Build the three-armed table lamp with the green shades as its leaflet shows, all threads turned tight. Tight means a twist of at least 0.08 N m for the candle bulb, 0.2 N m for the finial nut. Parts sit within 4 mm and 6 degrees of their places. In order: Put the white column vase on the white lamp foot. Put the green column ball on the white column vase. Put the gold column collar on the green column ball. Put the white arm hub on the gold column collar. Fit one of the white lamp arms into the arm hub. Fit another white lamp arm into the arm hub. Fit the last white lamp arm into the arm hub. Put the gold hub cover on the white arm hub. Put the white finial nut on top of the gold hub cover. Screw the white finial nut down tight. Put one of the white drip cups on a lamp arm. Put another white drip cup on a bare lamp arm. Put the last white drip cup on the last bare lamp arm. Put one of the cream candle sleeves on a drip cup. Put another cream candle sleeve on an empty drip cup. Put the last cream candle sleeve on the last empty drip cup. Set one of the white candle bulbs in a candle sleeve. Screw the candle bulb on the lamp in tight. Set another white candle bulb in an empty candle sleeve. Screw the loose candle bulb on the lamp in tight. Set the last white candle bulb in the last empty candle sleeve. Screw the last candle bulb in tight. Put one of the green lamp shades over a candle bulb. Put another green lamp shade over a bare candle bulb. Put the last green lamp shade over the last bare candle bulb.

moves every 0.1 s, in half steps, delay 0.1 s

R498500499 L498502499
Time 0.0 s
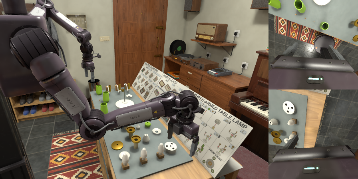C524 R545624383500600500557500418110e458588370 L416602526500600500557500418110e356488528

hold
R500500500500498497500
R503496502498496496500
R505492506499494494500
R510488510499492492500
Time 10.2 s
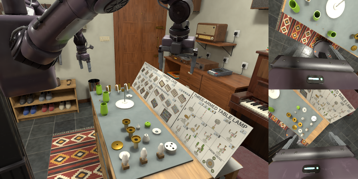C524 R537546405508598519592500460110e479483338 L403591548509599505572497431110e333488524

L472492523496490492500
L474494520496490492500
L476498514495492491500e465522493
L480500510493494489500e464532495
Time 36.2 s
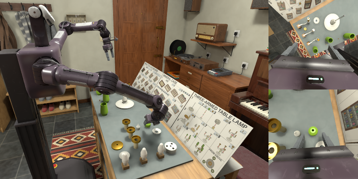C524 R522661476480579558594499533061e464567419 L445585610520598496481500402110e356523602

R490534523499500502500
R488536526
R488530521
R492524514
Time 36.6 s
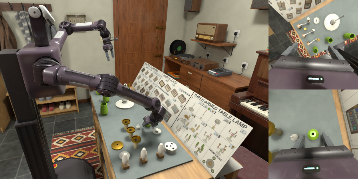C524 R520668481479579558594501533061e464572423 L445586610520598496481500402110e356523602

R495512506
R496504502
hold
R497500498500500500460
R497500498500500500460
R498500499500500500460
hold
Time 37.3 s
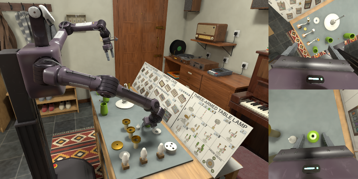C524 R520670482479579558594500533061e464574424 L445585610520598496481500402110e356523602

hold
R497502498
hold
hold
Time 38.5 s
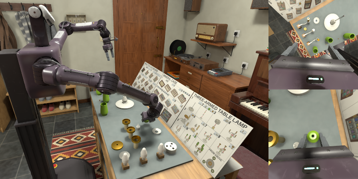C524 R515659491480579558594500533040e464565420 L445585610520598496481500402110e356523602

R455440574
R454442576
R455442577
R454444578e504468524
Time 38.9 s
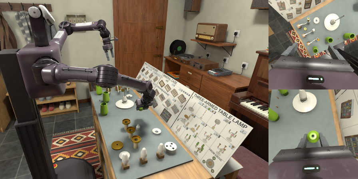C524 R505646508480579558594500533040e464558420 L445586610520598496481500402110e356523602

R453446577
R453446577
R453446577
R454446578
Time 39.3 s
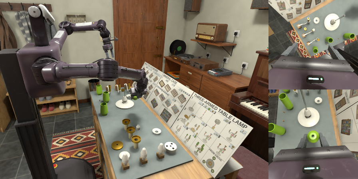C524 R495634526480579558594500533040e464553426 L445586610520598496481500402110e356522602

R454448578
R453450580e497476553
R451450579
R453452577
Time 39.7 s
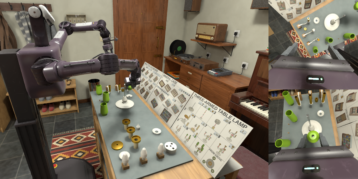C524 R485622544479579558594500533040e464548436 L445586610520598496481500402110e356523602

R456458572
R464474559
R472492542
R484508521
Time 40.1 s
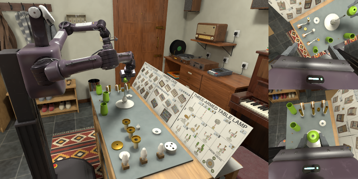C524 R477616558479579558594500533040e462547446 L445586611520598496481500402110e356523602

R495518504
R499514494
R499506494
hold
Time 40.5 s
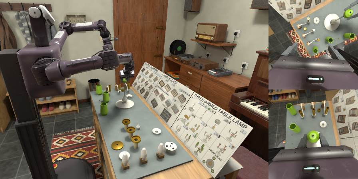C524 R477619558480579558594500533040e462548447 L445586610520598496481500402110e356523602

R497502498
hold
hold
hold
R499500494
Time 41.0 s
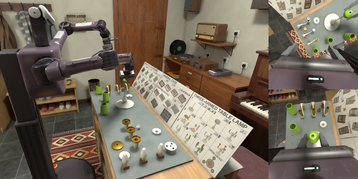C524 R476619558480579558594500533040e462548447 L445586610520598496481500402110e356523602

hold
hold
hold
R498502496
R498504496500500497500
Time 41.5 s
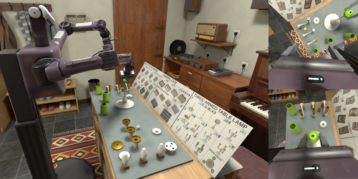C524 R477619558480579558594500533040e463548447 L445586610520598496481500402110e356523602

R498506496
R497508498500500497500
R498510499
R498508499
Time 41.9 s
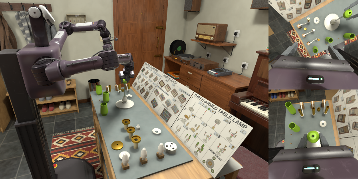C524 R477621558481580558594498533040e463549447 L445586610520598496481500402110e356523602

R498508496
R498510496
R498510496
hold
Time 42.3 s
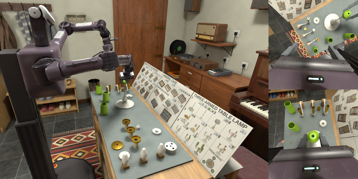C524 R477623558481579558594498533040e463550447 L445586610520598496481500402110e356523602

hold
hold
R498518496e499504507
R498538496e500512510
R498558496e499526517
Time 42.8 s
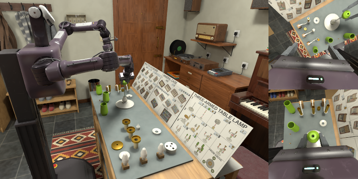C524 R476625558481579558594498533040e463551448 L445585610520598496481500402110e356523602

R498568496e499534517
R498570496e499536517
R498568496e499538517
R497560498e498534519
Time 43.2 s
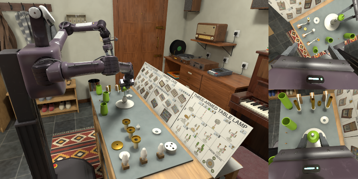C524 R477639558481579558594499533040e463559450 L445586610520598496481500402110e356523602

R497550498e493528515
R498536496
R498524496500500500513
R498512496
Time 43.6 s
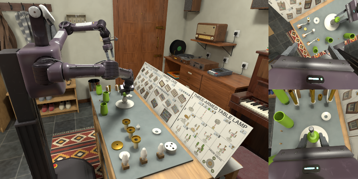C524 R477649558481580558594498533040e462564452 L445586610520598496481500402110e356522602

hold
hold
hold
hold
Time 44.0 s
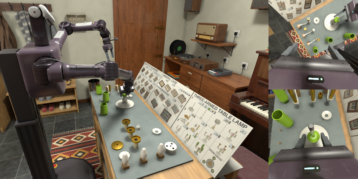C524 R477650558481580557594499533053e462564452 L445586610520598496481500402110e356522602

hold
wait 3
R502482484 L504514505500500500460
R506464469 L509530512501498498460
R512452459 L515552517500494497460
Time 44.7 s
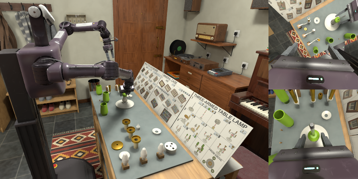C524 R477646555481580558594498533053e463561449 L446589612521598496481500402104e357524602

R514448450500502500500 L521572519498492496460
R519444434496508499500e505454438 L526586522499490494460e522546517
R521446418493516499500e501452430 L527590521501488493500e524560521
R526448408491522498500e496456424 L525592520501488493500e522562520
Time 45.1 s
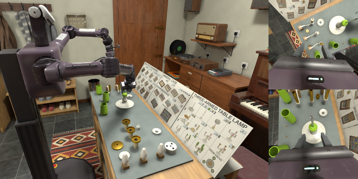C524 R482634541486581557596498527053e465552434 L452607617524597497489499401050e361534606

R527450404488526499500e491458427 L525592517501488493500e523562516
R527452404488526499500e486462431 L525594517501488493500e524556511
R527452404487526500500e482464435 L524596518501488493500
R527452404487526500500e478466440 L525594517501488493500
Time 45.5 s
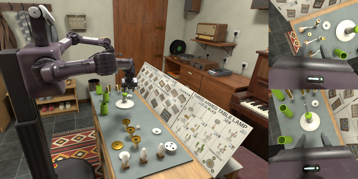C524 R488622521497586551600499507053e461544417 L457628622529596499498500400050e365546609

R526452401487528500500e476470443 L526594515501490493500
R526454401486528502500e475472448 L524594511501490493500
R526454401488526503500e474474455 L523592510501488493500
R526454401488526503500 L519586508
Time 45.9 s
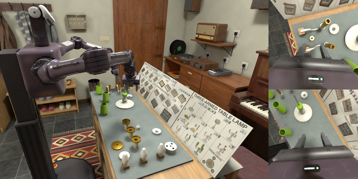C524 R494611500507590543599499487053e455538403 L463648625533595501506499400050e372554609

R525454400488528503500 L518576504501496496500
R525454400486528505500 L513558500
R525454400486526505500 L507540498
R525454400488526506500e476478479 L504520498
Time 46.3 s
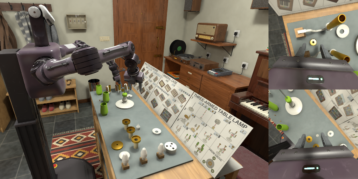C524 R500601478512594533594499467053e449535393 L466662626534594502508500400050e377561607

R525456400488528506500e477474484
R525456400488528506500e476468492
R523458399489528507500e477462497
R523462406489526507500e479462501
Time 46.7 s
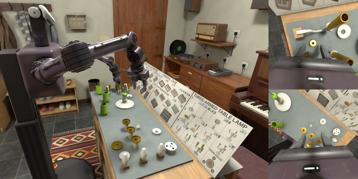C524 R505591457513596523585500448053e443529389 L466662626534594502508500400050e378562607

R521468415491520505500e484464508
R516482434495512504500e487472507
R510494455e492484504
R504500475
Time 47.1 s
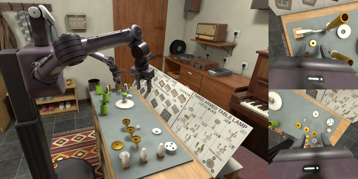C524 R509586442513598518580501440053e439525388 L466663626534594502508500400050e378562607

hold
hold
hold
R497500500
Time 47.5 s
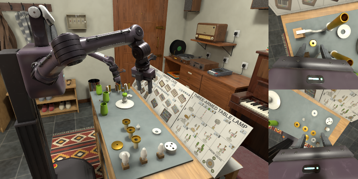C524 R510586441513598517580501440053e439525388 L466662626534594502508500400050e378562607

hold
R496500502
hold
hold
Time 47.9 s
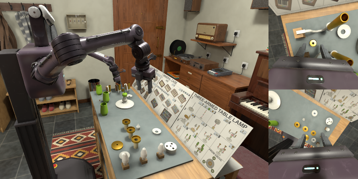C524 R509586442513598517580500440053e439525388 L466662626534594502508500400050e378562607

hold
L500508500
L502516501
L506524499
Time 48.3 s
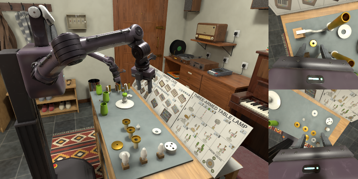C524 R509586442513598517580500440053e439525388 L467664626534594502508500400050e379563606

L509526502
L508528499502500501500
L506524499
L503514500
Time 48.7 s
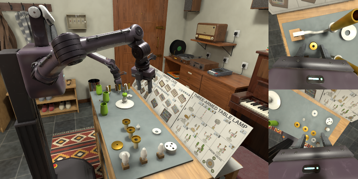C524 R509586442513598517580500440053e439525388 L469670626534594503508500400050e383566604

L500506500
hold
L498500499500500500460
L498500499500500500460
L498500499500500500460
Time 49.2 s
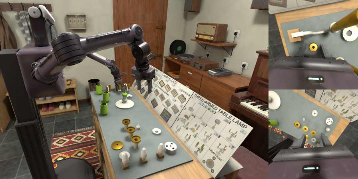C524 R509586442513598517580500440053e439525388 L469670627534594503508500400050e383567604

hold
L497500498498500499460
L498500499500500500470
L497498500
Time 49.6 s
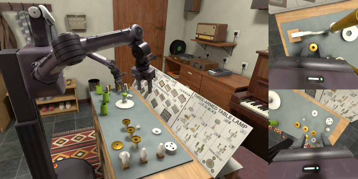C524 R509586442513598517580500440053e439525388 L469670626534594502508500400029e383567604

L498480499
L498456496
L499432492e489458507
L499416484e487450507
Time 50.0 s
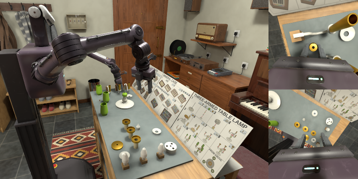C524 R509586442513598517580500440053e439525388 L469664626534594503508500400029e381561606

L501408473e482454506
L504408460e485456503
L503416447500500500500e490460500
L508418438
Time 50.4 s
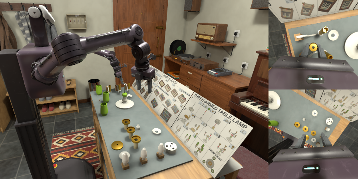C524 R509586442513598517580500440053e439525388 L470644619534594503508500400029e376552607

L508426428
L506434421
L508442415
L509450411e522470484
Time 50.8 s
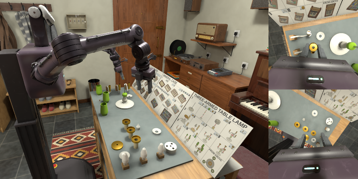C524 R509586442513598517580500440053e439525388 L472628603534594503508500400029e376546606

L510458406e530472481
L509462403e536476477
L509470403e541478474
R497500500 L509476401e543480470
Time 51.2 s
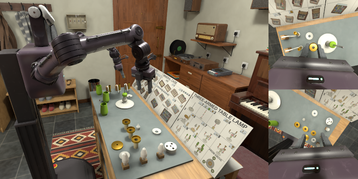C524 R509586442513598517580501440053e439525388 L475618582534594503508501400029e382540602

L509484403e545484469
L509492411e546488467
L505504428
L503514451
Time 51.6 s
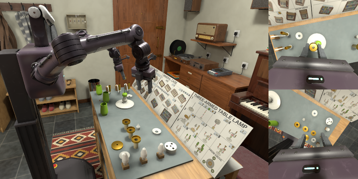C524 R510586442513598517580500440053e439524388 L477615561534594503508501400029e391538595

L500522477
L496524495
L496516502
hold
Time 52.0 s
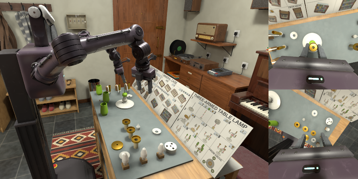C524 R510586442513598517580501440053e439524388 L478620557534594503508500400029e393540595

hold
hold
L496502502
L495506504
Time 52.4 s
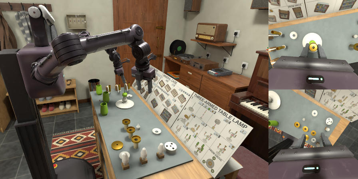C524 R509586442513598517580501440053e439525388 L478620557534594503508500400029e393540595

L495508504498500499500
L495508504
L496508502
L497508500
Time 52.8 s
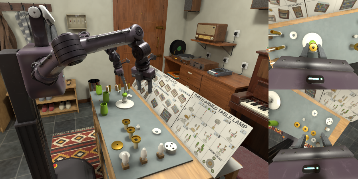C524 R510586442513598517580501440053e439525388 L477621557534594502508500400029e393541595

L499508502
L499510502
L497508500
hold
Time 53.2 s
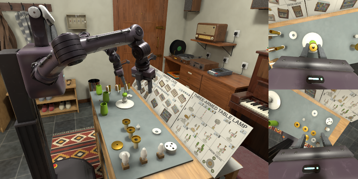C524 R510586442513598517580501440053e439525388 L477623557534594502508500400029e393542595

L497502500
hold
hold
L497518500
L497536500
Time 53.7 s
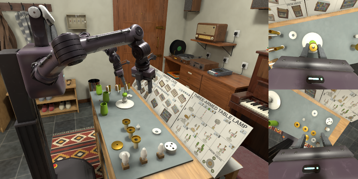C524 R509586442513598517580501440053e439524388 L478624557534594502508500400029e394542595

L494554501e510516497
L497560500
L497556500
L496546502
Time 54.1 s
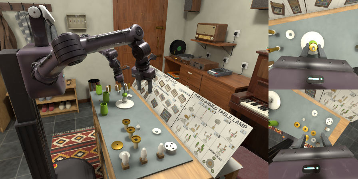C524 R510586442512598517580501440053e439524388 L478637557534594503508500400029e396547595

L496532502
L496522502500500500513
L497512500
hold
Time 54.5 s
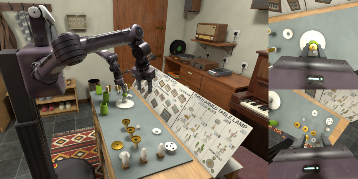C524 R509586442513598517580501440053e439524388 L477642557534594503508500400031e396550595

hold
hold
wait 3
L498500503
hold
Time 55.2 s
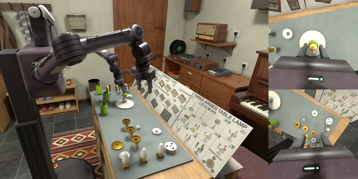C524 R510586442513598517580501440053e439524388 L477642557534594502508500400042e396550595

hold
L497500500
hold
R498502499498500499534 L496498499
R506512492 L490480500
R517528485500502500500 L480462500
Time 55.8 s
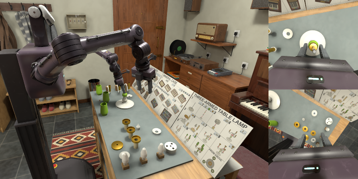C524 R510587441513598517580500440053e439525388 L477640557534594502508500400042e396549596

R527552478503506500500 L461454495e476470512
R535572474502510497500 L442452493500502500500
R539582472504512495500 L426448503500506503500
R541586476504512495500e524548498 L420442518501508506500
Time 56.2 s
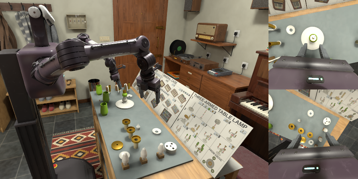C524 R519601436515597518576500435087e442531387 L465629557534594502506500400042e386543600

R542590479504512495500e527560498 L423438537501510506500
R542592479504512495500e526558502 L429436551499510504500
R543590478504512495500e525558507 L438434560498510506500
R543590480505512494500 L444432565499510507500e426480513
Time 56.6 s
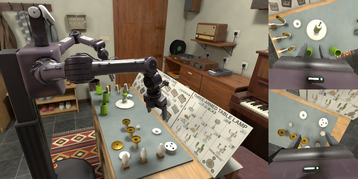C524 R529621431519596519570500428087e447544387 L450614567531595499498500400042e367540607

R542592482505514494500 L450434570502510507500e434472504
R542592482504514495500 L456434572502510507500e440472499
R541594484502512494500 L464436579499510507500e451472495
R541592489502512494500 L470436583499510507500e463470492
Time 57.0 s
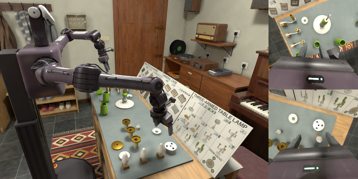C524 R538642426524595519562500422087e452553391 L441599582526596498490500400042e353535608

R538586494504512495500 L478440590501510506500e477466487
R530576498504508495500 L490446591502510504500e497464485
R520558500501506496500 L506456586502508504500e521464483
R515540504 L521470577502508504500e542462482
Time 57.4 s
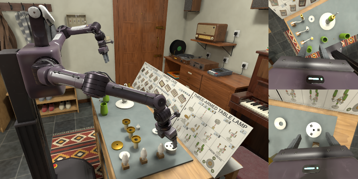C524 R545658425528594519557500418087e457562399 L439587601523597496483500401042e350529605

R508522503 L528488555502504504500
R500508503501500498500 L527500531
L515504514
hold
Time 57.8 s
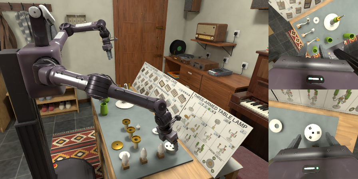C524 R547662426528594520557500418087e458564400 L445586610520598496481500402042e357525603

hold
hold
R502520504
R509540507
